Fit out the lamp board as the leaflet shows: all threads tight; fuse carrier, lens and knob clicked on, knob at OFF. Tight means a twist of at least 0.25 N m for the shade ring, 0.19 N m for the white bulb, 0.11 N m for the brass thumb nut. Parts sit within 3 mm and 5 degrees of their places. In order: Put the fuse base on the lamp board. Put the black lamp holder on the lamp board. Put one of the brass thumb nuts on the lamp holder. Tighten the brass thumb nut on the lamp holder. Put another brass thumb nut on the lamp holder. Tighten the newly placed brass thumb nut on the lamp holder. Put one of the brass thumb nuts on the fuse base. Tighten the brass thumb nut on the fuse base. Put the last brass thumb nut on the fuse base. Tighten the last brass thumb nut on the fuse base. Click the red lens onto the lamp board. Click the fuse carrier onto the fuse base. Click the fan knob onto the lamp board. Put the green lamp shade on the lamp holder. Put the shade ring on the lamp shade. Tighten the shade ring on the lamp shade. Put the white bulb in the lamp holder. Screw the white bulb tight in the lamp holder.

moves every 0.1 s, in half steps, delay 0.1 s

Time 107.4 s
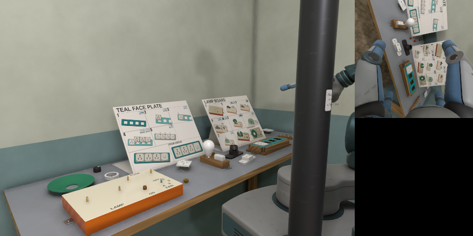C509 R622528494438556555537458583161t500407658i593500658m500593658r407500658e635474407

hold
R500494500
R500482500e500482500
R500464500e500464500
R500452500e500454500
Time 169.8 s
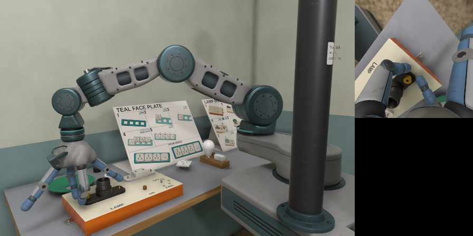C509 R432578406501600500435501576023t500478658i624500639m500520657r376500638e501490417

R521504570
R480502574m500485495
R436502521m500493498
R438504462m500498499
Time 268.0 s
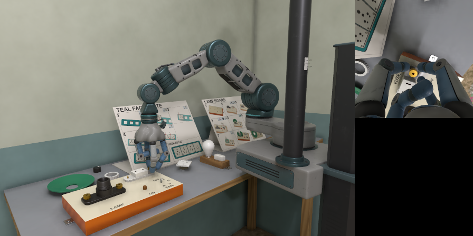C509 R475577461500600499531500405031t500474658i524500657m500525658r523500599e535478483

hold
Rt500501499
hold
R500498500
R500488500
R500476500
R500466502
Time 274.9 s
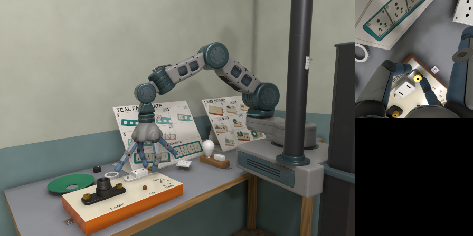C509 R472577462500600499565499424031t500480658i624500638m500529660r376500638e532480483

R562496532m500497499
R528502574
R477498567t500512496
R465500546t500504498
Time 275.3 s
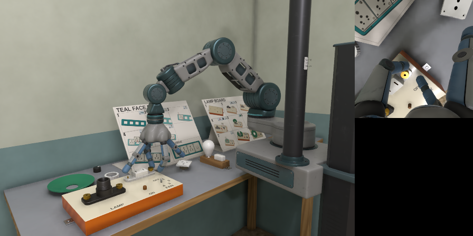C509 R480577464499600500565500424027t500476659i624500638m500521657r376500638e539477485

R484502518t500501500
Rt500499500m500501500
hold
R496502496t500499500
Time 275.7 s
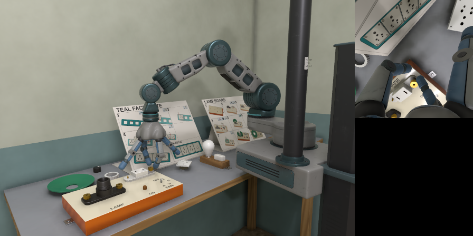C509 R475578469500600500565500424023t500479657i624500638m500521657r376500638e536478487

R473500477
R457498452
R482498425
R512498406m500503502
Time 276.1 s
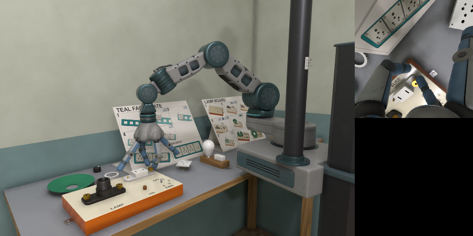C509 R474578468502600501564499423023t500479657i624500638m500520656r376500638e533480485

R535494430m500511505
R536490474497496506500m500523511e543480506
R508504541t500508498m500511505e515504527
R468502562t500512497m500502501e481518528
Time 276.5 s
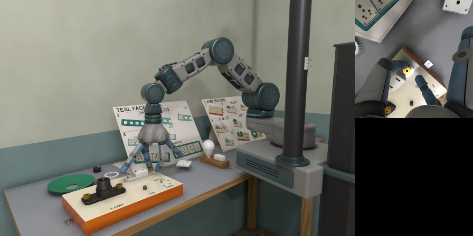C509 R479577460500600501565501424033t500469660i624500638m500520657r376500638e538476483

R439500528m500498499
R441502476t500501500
R481498438498502504500t500499500m500494498
R529502435m500486496
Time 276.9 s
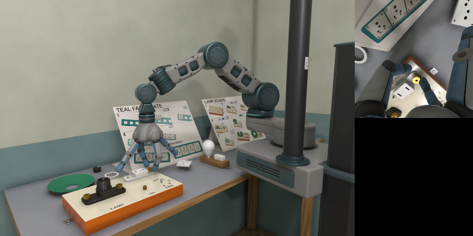C509 R472577464501600500566499425035t500480657i624500638m500533661r376500638e532481484

R566498479t500499500
R559496530m500498499
R523504566t500509497
R464498558t500511496m500501500
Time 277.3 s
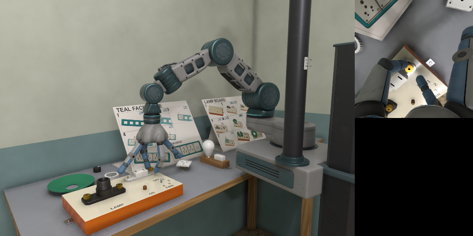C509 R479578460500600500564500424031t500470660i624500638m500520657r376500638e538477483

R436502519t500503499
R447502473
R485498433t500499501
R513500414t500499500m500495499
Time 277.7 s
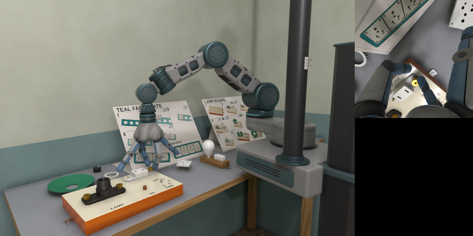C509 R474578468503600500564498424028t500480657i624500638m500526659r376500638e533480485

R551504467502502500500m500492498
R553496527m500497499
R521502566m500499500e518496534
R472500563t500513496e487518531
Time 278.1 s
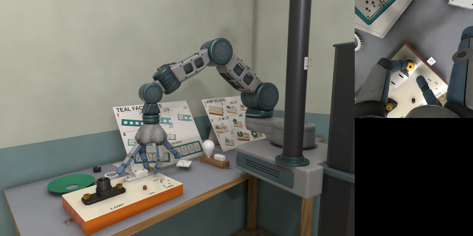C509 R476577457498600499565501424035t500468661i624500638m500521658r376500638e537477482

R443500528
R450502479t500501500
R485498437t500499501m500495498
R523502429m500486495
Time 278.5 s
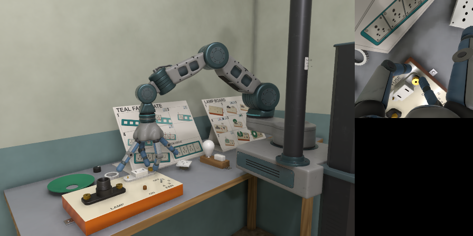C509 R473577466502600500565498424035t500480657i624500638m500533661r376500638e533481485

R558500474t500499500m500493497
R553496525m500498499
R518504560
R470500559t500512496m500501501
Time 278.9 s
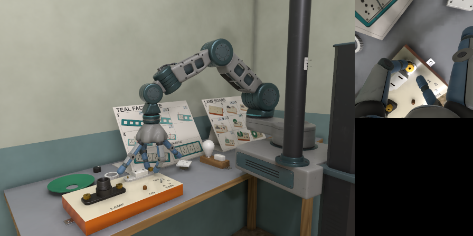C509 R478578460500600500565500424033t500469660i624500638m500521657r376500638e538477483

R442500526t500504499
R450500479t500501500
R483496437t500499500m500495498
R525502431t500499500m500486495
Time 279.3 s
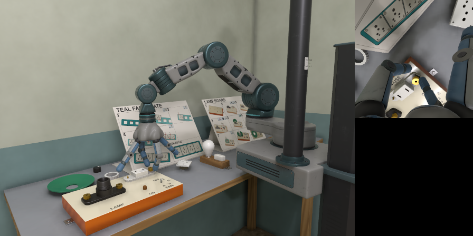C509 R472577465502600499565499424035t500480657i624500638m500534661r376500638e532480485

R560502476
R553496525m500498499
R518504560t500509497
R468500560t500512497m500501501e483514528
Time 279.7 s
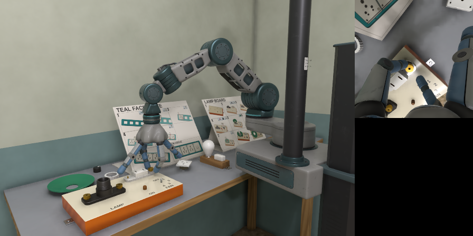C509 R479578460500600500565500424032t500470660i624500638m500521657r376500638e538477483

R440502524t500503499e463530508
R449502477
R485496437t500498500
R513498414m500494498
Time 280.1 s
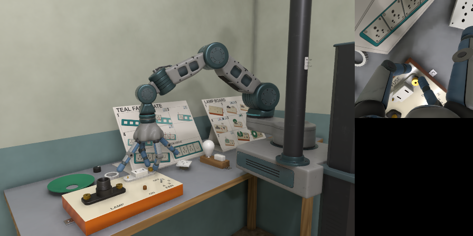C509 R474578468504600501565498424028t500480657i624500638m500527659r376500638e532481485

R544502457m500491497
R553498523m500497499
R521500568t500507498
R477500569t500514496m500501500
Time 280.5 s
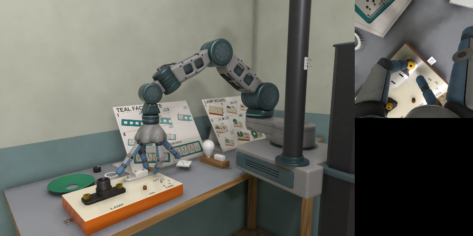C509 R478578459499600500565500424035t500467661i624500638m500521657r376500638e537477482

R463500546t500505498
Rt500501500
Rt500499501
hold
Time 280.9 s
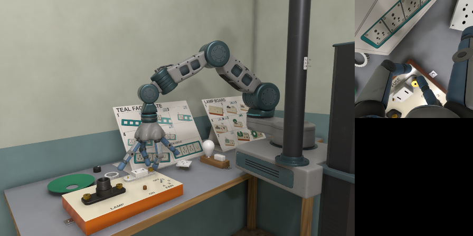C509 R474578469501600500565499424023t500480657i624500638m500522657r376500638e535479487

Rt500499500
hold
R487500489
R465500469m500499500
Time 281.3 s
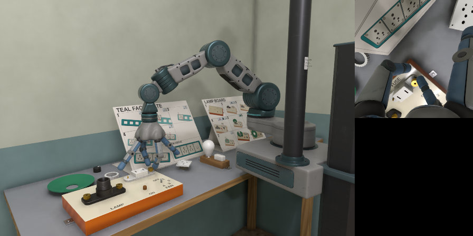C509 R474578469500600500565500424024t500479657i624500638m500522657r376500638e535478487

R472500445
R501498413
R527496413m500509504
R543488445m500522510
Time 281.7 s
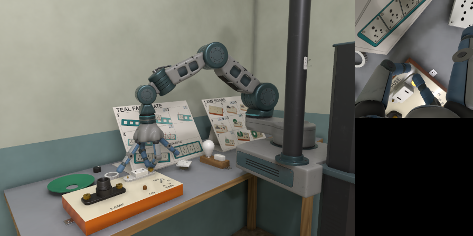C509 R475579466503600501563499422006t500478657i624500638m500503649r376500638e533480484

R523482486m500535516e531484511
R472496543498498502500m500519508e497510526
R440500546t500506498m500503501
R441500510m500496498
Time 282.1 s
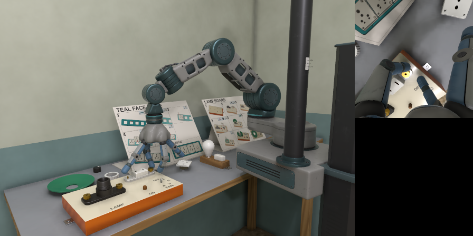C509 R479578461500600500565500424029t500476658i624500638m500524658r376500638e537478484

R472500463t500501500
R514502438m500486495
R552500456500502502500t500499500m500489496
R562496500m500497499
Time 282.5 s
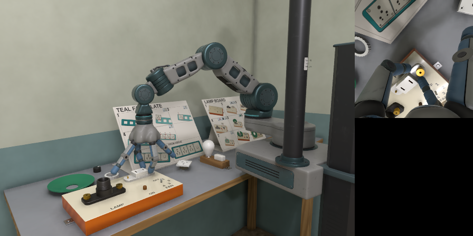C509 R472578459501600500565499424026t500479657i624500638m500524658r376500638e533480482

R539500530500510498500
R499500526500524496500t500512496m500501501
R465496508500524498500t500508498m500501501
R472502501500514498500t500502500
